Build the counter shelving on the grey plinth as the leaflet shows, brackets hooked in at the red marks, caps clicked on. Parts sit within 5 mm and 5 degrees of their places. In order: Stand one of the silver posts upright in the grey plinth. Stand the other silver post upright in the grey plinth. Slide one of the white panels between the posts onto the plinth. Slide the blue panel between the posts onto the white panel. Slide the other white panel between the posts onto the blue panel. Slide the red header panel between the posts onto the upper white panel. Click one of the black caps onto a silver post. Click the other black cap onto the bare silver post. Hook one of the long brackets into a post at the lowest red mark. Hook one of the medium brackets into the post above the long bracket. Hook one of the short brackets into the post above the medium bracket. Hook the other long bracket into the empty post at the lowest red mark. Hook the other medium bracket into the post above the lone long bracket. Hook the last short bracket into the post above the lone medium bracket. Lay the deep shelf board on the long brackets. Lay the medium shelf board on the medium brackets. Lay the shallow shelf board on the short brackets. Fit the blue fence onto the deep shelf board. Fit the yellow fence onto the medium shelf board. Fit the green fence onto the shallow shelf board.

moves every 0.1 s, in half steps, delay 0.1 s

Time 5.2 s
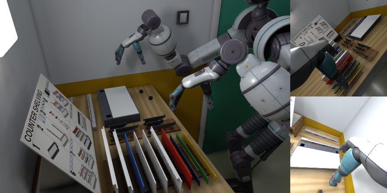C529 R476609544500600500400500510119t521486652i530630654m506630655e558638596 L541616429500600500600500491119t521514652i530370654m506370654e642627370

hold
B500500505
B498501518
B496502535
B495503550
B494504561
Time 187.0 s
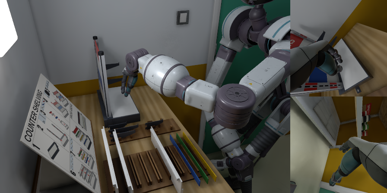C529 R607796525499573568400497502119t521486652i530630654m506630654e597684567 L469639497469595495525503403009t522456653i534427655m509427654e571599398

L479548409500498506500
L475542410500498506500
L474542416499498504500
L476538423499498504500
L481530440e520508486
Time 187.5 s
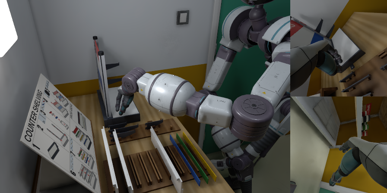C529 R607797525499573568400497502119t521486652i530630654m506630654e597685567 L463651473465594495526504404009t522456653i534427655m509427654e580605390

L487522457500500503500e514502489
L493512479
L500504494
L500498500
hold
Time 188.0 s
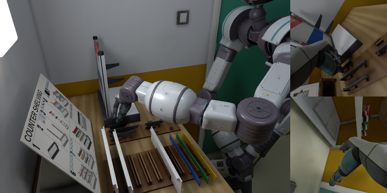C529 R607797525499573568400497502119t521486652i530630654m506630654e597685567 L462654468464593495526505404009t522456653i534427655m509427654e582606389

L500504500
L500520500
L499538501500498497500
L499544501
L500536500500500500500
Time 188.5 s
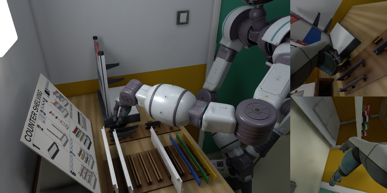C529 R607797525499573568400497502119t521486652i530630654m506630654e597685567 L462661468466594494527504404009t522456653i534427655m509427654e582609390

L500522500
L500506500
hold
hold
Lt500499500i500502500m500501500
L501502499t500496500i500506500m500504500
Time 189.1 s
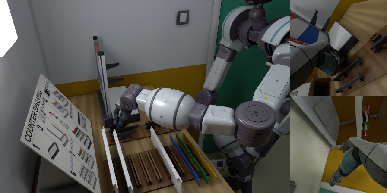C529 R607797525499573568400497502119t521486652i530630654m506630654e597685567 L462664468465594495527504404009t522456653i534428655m509427654e582610391

Lm500505500
L500502500t500496500i500506499m500505500
Lt500499500i499502499m500505500
L499500499t500496499i499504499m500502499
Lt502483494i498509497m499506496
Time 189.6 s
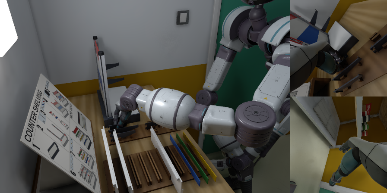C529 R607797525499573568400497502119t521486652i530630654m506630654e597685567 L462664468465594495527504404000t521454653i534433655m509433655e582610391

L501498499t503472488i497514494m499511493
L501480499t504470487i496516493m499513493
L500454500m499514493
L503426506e494464491
L508414517499498501500e493456490
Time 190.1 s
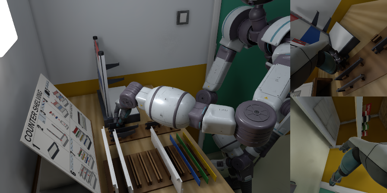C529 R607797525499573569400497502119t521486652i530630654m506630654e597685567 L462657468465593495527504404000t522451652i534434654m510433654e582606389

L518420544499494504500m497513493
L526436573499490504500
L527446588499490504500
L523448592500490506500
L514452592501492504500e463480531
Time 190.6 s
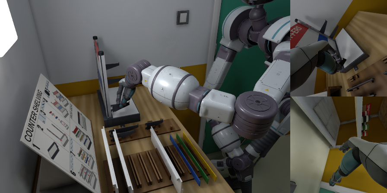C529 R607797525499573569400497502119t521486652i530630654m506630654e597685567 L467638484462592491533504406000t522451652i534434654m510433654e577599391

L503450592501494501500
L493448593500496500500
L487448593500496500500
L484446590500496500500
L484448590500496500500e445468564
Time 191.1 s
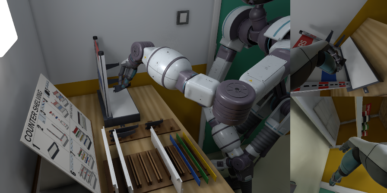C529 R607797525499573569400497502119t521486652i530630654m506630654e597684567 L466624509462592489539505408000t522451652i534434654m510433654e563593406

L486448592501496501500e448466567
L486446592e451468570
L483446592501498499500e454468576
L482450590501498499500e456468579
L480446592503498500500
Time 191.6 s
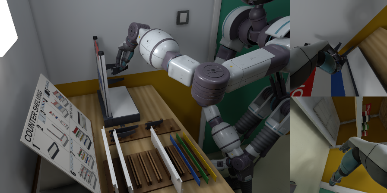C529 R607797525499573569400497502119t521486652i530630654m506630654e597684567 L461610534463592489541505409000t522451652i534434654m510433654e549584426

L482450590503498500500
L479448590503498500500
L476452587504498499500
L465458576504500499500e476466582
L455466560503500500500
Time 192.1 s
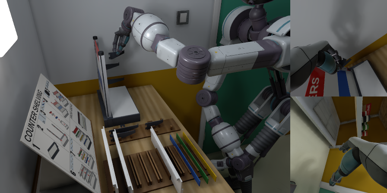C529 R607797525499573568400497502119t521486652i530630654m506630654e597684567 L454596559465593491543507410000t522451652i534434654m510433654e540575449

L451480530
L457496505501500501500
L473502493
L492500494
hold
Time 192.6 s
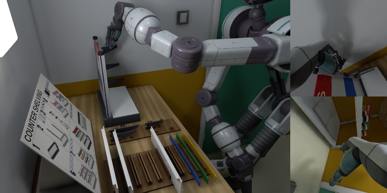C529 R607797525499573568400497502119t521486652i530630654m506630654e597684567 L444593564465593491543508410000t522451652i534434654m510433654e538573458

hold
L487496498501496499500
L476494495501494499500
L473496495501496499500
L476500495
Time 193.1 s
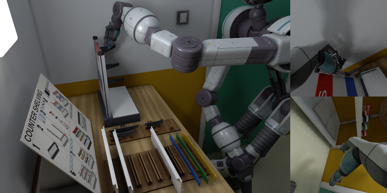C529 R607797525499573568400497502119t521486652i530630654m506630654e597684567 L441592564466594491546508411000t522451652i534434654m510433654e538573460

L486500500
L494498503
L497498506
L497500506
L497500508
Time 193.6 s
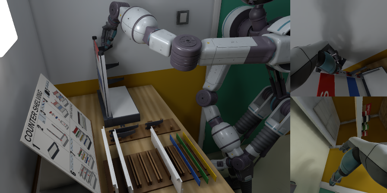C529 R607797525499573568400497502119t521486652i530630654m506630654e597684567 L438592564466594492546509412000t522451652i534434654m510433654e538572462

hold
L499498496500510500500
L499500484501522501500
L499500479501526501500
L499502479500524500500e502506487
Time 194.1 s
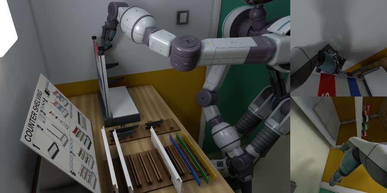C529 R607797525499573568400497502119t521486652i530630654m506630654e597684567 L438592563465594495537509407000t522451652i534434654m510433654e538575461

L500508486500514500500
L501514496
L510518502
L515514504
L511508503
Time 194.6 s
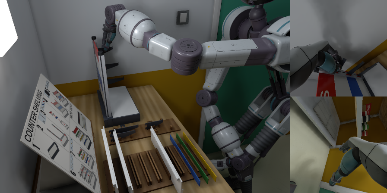C529 R607797525499573568400497502119t521486652i530630654m506630654e597685567 L439595561464593498529509405000t522451652i534434655m510433654e538577458

hold
hold
hold
L500502500t502485494i498508497m499507497
L500498500t500499500i500501500m500501500
L500498500t500501500i500499500m500499500
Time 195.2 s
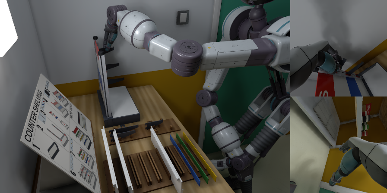C529 R607797525499573568400497502119t521486652i530630654m506630654e597685567 L440595561464593498529509405000t521452653i534434655m510433654e538577458

L501494501499500499500
L506480503t500500499i500499499m500499499
L511466503i500499500
L514460503t500504500i500495500m500495500
L511466503t500505501i500493500m500494501
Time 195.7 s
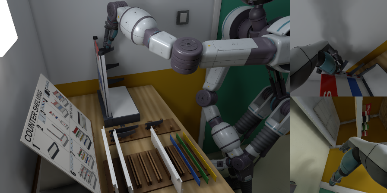C529 R607797525499573568400497502119t521486652i530630654m506630654e597685567 L442589562465594498529508405003t521454652i534431655m510430653e538573459

L506480503
hold
Lm499499500
hold
L501500496t500499500i499501500m500501500
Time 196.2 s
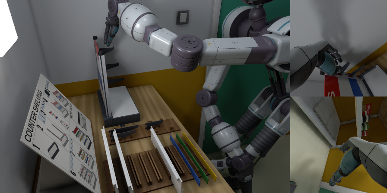C529 R607797525499573568400497502119t521486652i530630654m506630654e597685567 L443586562465594498529508405013t521458653i534425654m509425654e538572459

L507498479501502499500t501496499
L515496455t501488496i499505498m500505498e508504453
L522492428503504497500t500499500i500501500m500501500e514506431
L528490409504504496500t500494498i500503499m499503499e520512417
L531492400503504494500t501488496i499506498m499506497e524518416
